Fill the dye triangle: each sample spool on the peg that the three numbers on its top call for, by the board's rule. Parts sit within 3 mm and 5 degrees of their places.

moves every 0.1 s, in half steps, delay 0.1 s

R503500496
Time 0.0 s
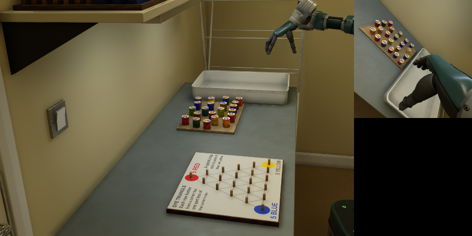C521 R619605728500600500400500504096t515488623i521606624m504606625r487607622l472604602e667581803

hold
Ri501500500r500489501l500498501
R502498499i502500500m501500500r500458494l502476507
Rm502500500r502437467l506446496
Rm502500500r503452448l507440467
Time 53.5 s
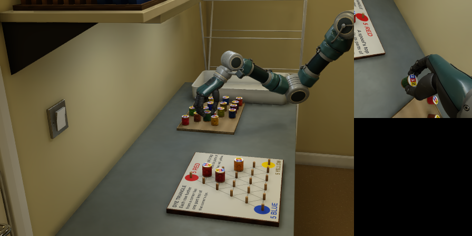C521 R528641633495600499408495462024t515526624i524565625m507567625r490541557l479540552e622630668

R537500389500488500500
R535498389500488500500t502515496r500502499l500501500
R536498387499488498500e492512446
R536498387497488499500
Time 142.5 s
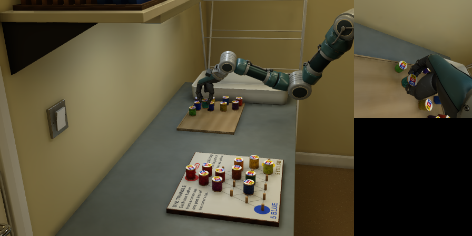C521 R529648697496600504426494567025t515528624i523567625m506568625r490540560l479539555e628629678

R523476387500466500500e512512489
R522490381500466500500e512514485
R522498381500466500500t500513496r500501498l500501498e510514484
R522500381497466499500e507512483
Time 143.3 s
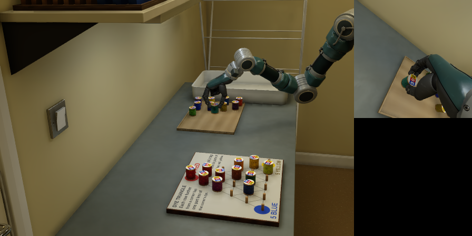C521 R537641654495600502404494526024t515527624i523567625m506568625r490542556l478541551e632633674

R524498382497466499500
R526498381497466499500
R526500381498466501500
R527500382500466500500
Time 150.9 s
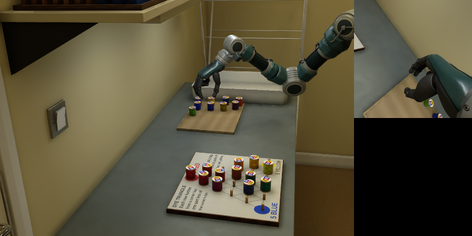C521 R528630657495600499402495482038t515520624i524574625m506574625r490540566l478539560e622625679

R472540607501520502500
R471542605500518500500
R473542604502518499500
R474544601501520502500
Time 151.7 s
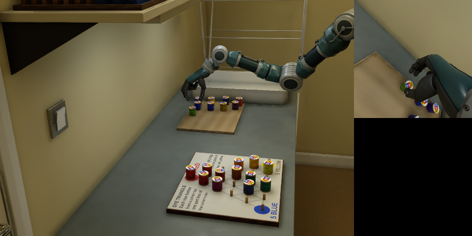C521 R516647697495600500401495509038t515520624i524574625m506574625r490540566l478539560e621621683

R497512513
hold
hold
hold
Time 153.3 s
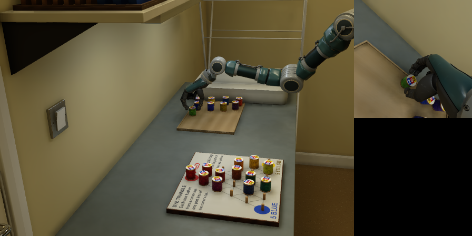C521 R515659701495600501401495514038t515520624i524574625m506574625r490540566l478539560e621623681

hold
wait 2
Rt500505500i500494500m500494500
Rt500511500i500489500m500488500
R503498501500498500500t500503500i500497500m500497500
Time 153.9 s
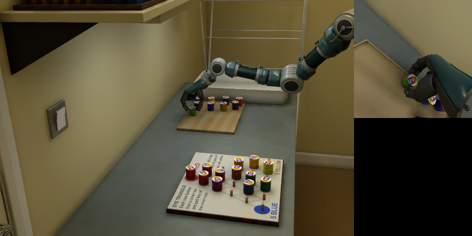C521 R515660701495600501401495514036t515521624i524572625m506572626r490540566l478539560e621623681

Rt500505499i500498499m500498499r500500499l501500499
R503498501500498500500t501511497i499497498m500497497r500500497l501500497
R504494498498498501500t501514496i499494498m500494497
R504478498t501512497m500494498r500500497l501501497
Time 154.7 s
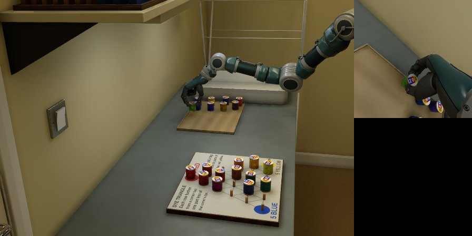C521 R515652701495600501401495510024t516527624i523567625m506567625r490540561l479540555e621621683

R528446418500480500500r500501497l500500498
R535476394500480500500
R537490389500480500500r500501498l500501499
R538500386499480498500
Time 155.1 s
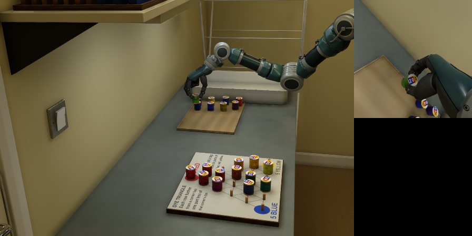C521 R519641687494600500400494497024t515527624i523567625m506567625r490541558l479540552e623622683

R537500389499480498500
R537500389500482500500m500494498r500501499l500501499
R537500389500482500500
R539498388497480499500
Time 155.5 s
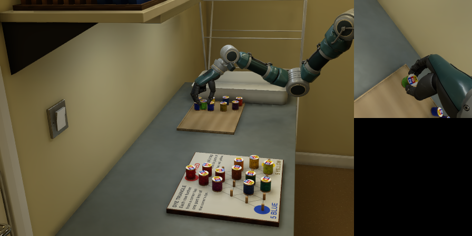C521 R526641665494600500401495484024t515527624i523567625m506567625r490542557l478541551e627628679

R537498389497480499500
R538498390498480501500
R540498389500482500500e500516466
R540498389500482500500
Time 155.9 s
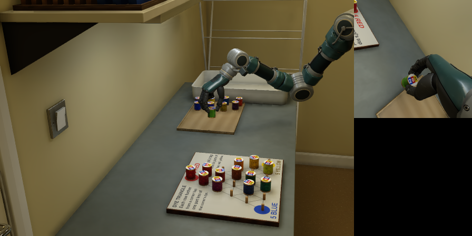C521 R534641643495600499404494471024t515527624i523567625m506567625r490542556l478542551e629631675

R539500388500480500500
R540500389500480500500
R541498391499480498500
R541498391497482499500
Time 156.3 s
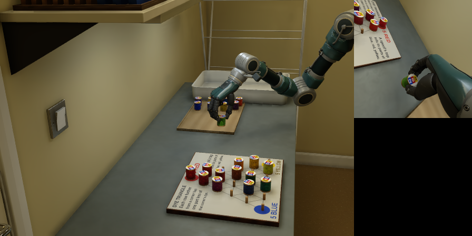C521 R541641621495600499409495459024t515527624i523567625m506567625r490542556l478542551e628634668

R542498390498482501500
R542498390498482501500
R542498390500480500500
R542498390500480500500
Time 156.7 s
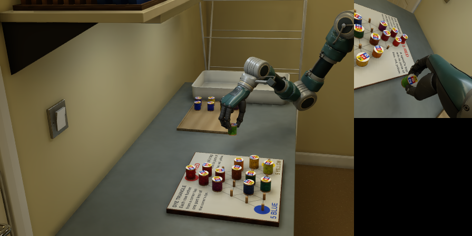C521 R549641599495600498415494448024t515527624i523567625m506567625r490542556l478542551e626636659

R542500390500480500500
R542498390500482500500
R542498390500482500500
R543498392498482501500e494504431
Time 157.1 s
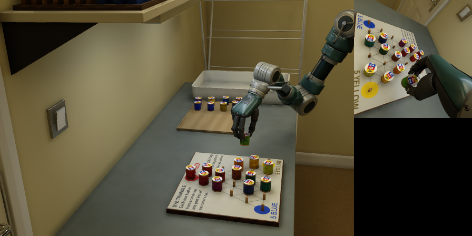C521 R558641577496600497423495437024t515527624i523567625m506567625r490542556l478542551e623636648

R544500394497480499500e498502431
R541500400498480501500
R534500413500482500500
R526504437500484500500
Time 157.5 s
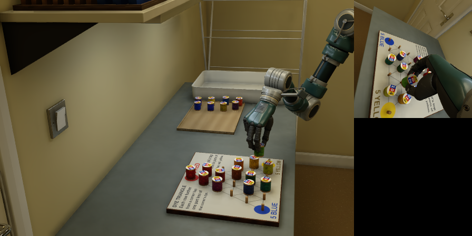C521 R566641556496600496432495427024t515527624i523567625m506567625r490542556l478542551e622637634

R519504459500488500500
R510502481498494501500
hold
hold
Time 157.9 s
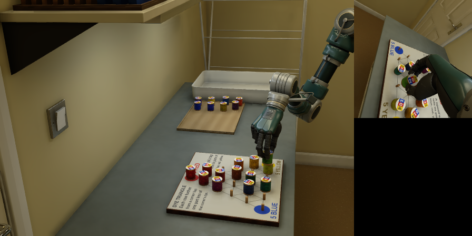C521 R569642546496600496438495422024t515527624i523567625m506567625r490542556l478542551e621636629

hold
hold
R504520500
R506540499
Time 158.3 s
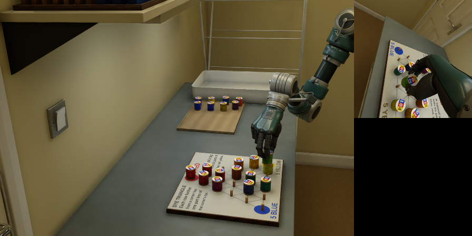C521 R569642546496600496438494422024t515527624i523567625m506567625r490542556l478542551e621636629

R506550499
R504544500
R503538501
R503534501
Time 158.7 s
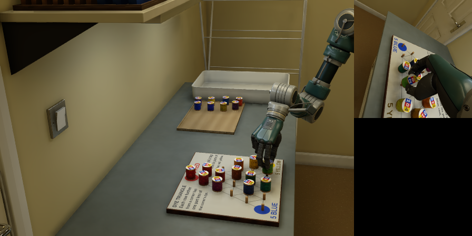C521 R570651546496600496438494422024t515527624i523567625m506567625r490542556l478542551e624638631

R503528501
R504524498
R504518498
R503514501
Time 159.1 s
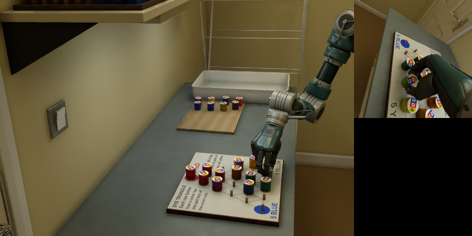C521 R570657546496600496438494422024t515527624i523567625m506567625r490542556l478542551e626639633

R503506501
hold
hold
Rt500506499i500497500m500497500
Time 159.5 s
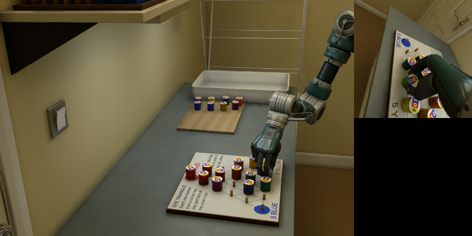C521 R570658546496600496438494422024t515527624i523567625m506567625r490542556l478542551e627639633

R503500501500502500500t501500500i500500501m500499500
Rt500499500i500501500m500501500
R504498500500502500500t500498500i500502499m500501499
R504480500t500498500m500502500
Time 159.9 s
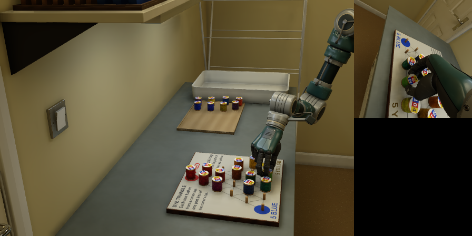C521 R570658546496600496437494422027t515526624i524568626m506569625r490542556l478542551e627639633

R500460504500502500500t500498500i500502500m500502500
R488448529500512500500m500502500
R477450559500522500500t500498500i500502500m500501500r500500503l500499503
R469466588500526500500r500499504
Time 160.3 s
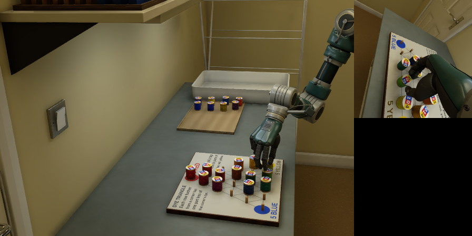C521 R568651549496600496433495426031t515524624i524570625m506571625r490542556l478542551e626638633

R461482603500526500500t500498500r500497504l501498506
R459496609500528500500i500501500r500499505
R460498611502528499500m500501500r500500504l500500503
R462500610503528501500r500501503l500500502
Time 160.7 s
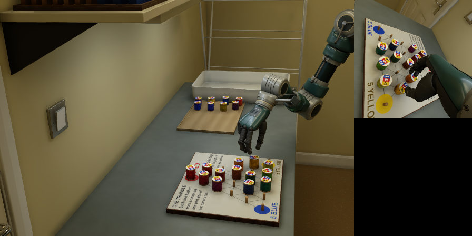C521 R560648570496600496420494440034t515522624i524572625m506571625r490540563l479539557e626639643

R462498610501526502500r500500502l500500502
R463500611501526502500r500500502
R466498612500528500500
R468500613502528499500
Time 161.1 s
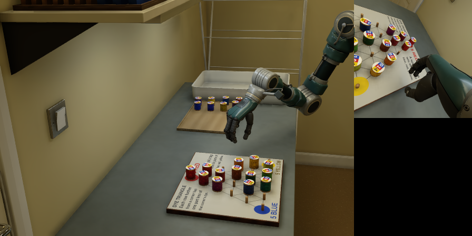C521 R552648592495600497411494455035t515522624i524572625m506572625r490540566l478539559e629638654

R470500612502528499500
R473498613501528502500
R474498615501528502500
R478498615500526500500
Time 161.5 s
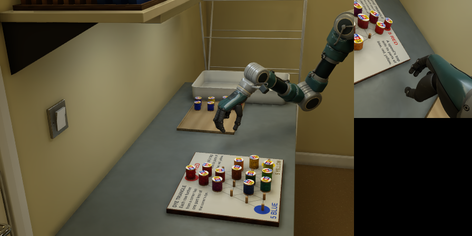C521 R545648615495600498404494473035t515522624i524572625m506572625r490540566l478539559e632637663

R478498615502526499500
R483500615502526499500
R483500615501528502500
R487498615501528502500
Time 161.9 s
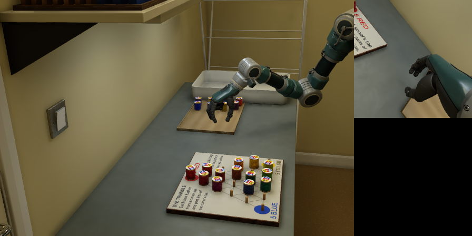C521 R540648638495600499401495491035t515522624i524572625m506572625r490540566l478539559e635635670

R490498616500528500500
R493498616502528499500
R494500618500528500500
R495498617501528502500
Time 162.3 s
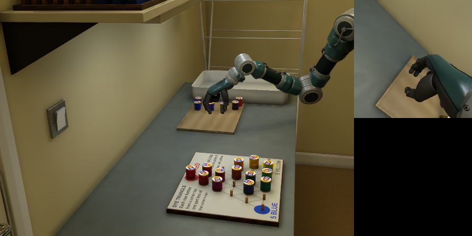C521 R538648661495600500401495511035t515522624i524572625m506572625r490540566l478539559e638634675

R497498616501526502500
R499498615503526501500
R502500616502528499500
R502500616502528499500
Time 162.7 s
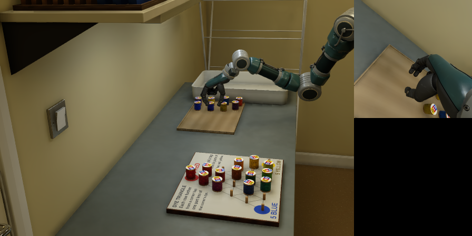C521 R536648685495600501404495529035t515522624i524572625m506572625r490540566l478539559e639632679

R503498615500528500500
R503500606501526502500
R505504592503526501500
R503508566502522499500
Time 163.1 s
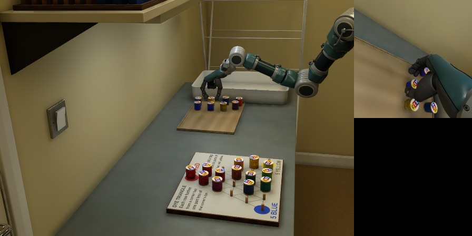C521 R537648707495600502411495546035t515522624i524572625m506572625r490540566l478539559e638629683

R501510540502516499500
R500508518500510500500
hold
R504498498
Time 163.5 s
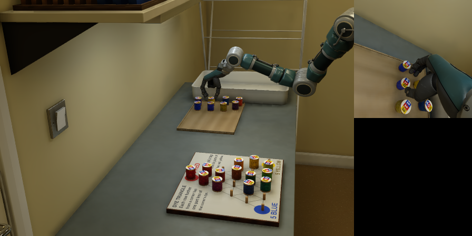C521 R536650715496600502417495555035t515522624i524572625m506572625r490540566l478539559e636628684

hold
hold
R503516501t500498500i500502500m500501500
R501534502
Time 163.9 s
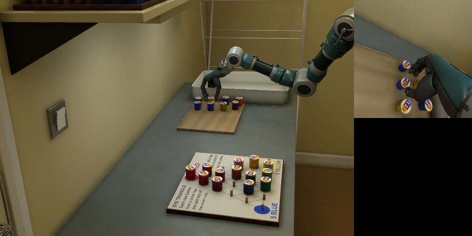C521 R537650715496600503417495555035t515522624i524572625m506572625r490540566l478539559e637629684

R503544501
R502538499
R502528499
R502518499
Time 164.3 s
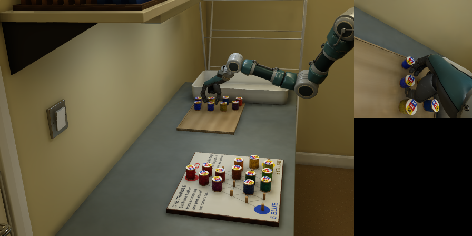C521 R537658716496600503417495555038t514520624i524574625m506573625r490540566l478539559e638630682

R502508499
hold
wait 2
Rt501505500i500496500m500495500
R501498497501498502500t501511500i500490500m500489500
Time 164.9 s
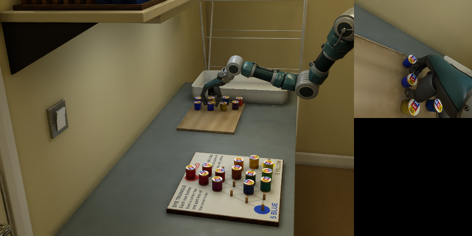C521 R537660716496600503417495555038t514520624i524574625m506573625r490540566l478539559e638631682

Rt500511500i500489500m500489500
R502500499500496500500t500501500i500501500m500500499
Rt501506498i499501499m500499498r500500499l501500499
R503496501t501512497i499498499m500497498r500500497l501500497
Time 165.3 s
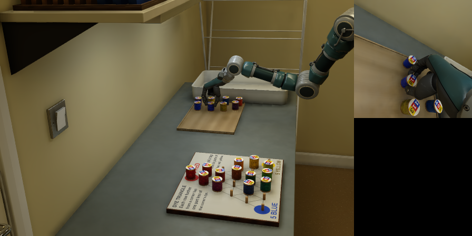C521 R537660716495600503416494554026t515525625i524567626m506566626r490540566l478539559e639631682

R502480499t501512497i499495499m500494498
R501456497500498500500t500512497i499493499m500493498r500500497l500500497
R503428492500490500500i499492499m500492498r500500497
R504412482500484500500l500500498
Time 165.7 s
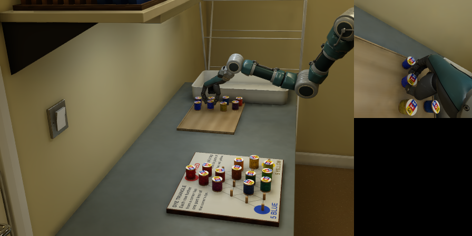C521 R536656716496600503415495553025t516528624i524568625m506567625r490540563l479540556e638630683

R505422448501480502500r500500497l501501498
R505446414500478500500
R506474389500478500500i499494498r500501497l500501498
R506490382500478500500
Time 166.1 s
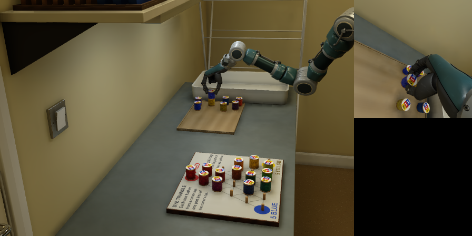C521 R537642707495600502409494542024t515527624i524567626m507567625r491540559l479540554e637628685

R508500381499478498500
R506498382499478498500t501513497r499501498l500501499
R507500384500478500500
R507500384500478500500
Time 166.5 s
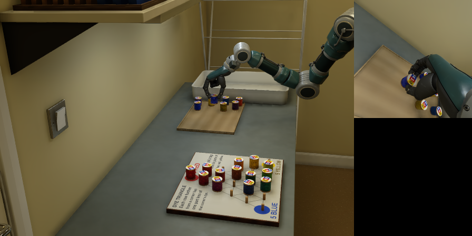C521 R539641683495600502404495528024t515527624i524567625m507567625r490541557l479541552e638631681

R509500383500480500500e491508482
R508498381498480501500
R508498381498478501500
R507498384497478499500
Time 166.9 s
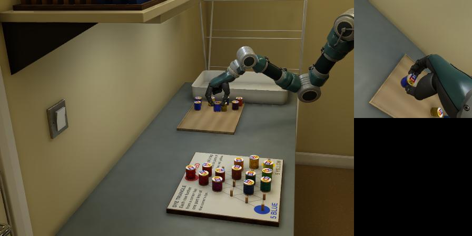C521 R540641660494600502401494514024t515527624i524567625m507567625r490542556l478542551e637633677

R507500384499478498500
R507498384500478500500
R509498383500478500500
R509498383498478501500
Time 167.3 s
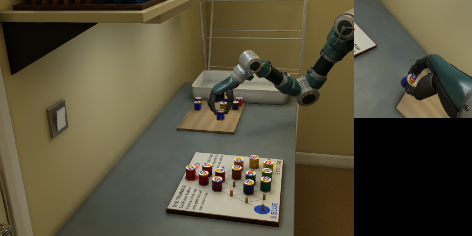C521 R541641636495600501400495498024t515527624i524567625m507567625r490542556l478542551e632634670

R509498383498480501500
R509498383498480501500
R510498384500478500500
R510500384500478500500
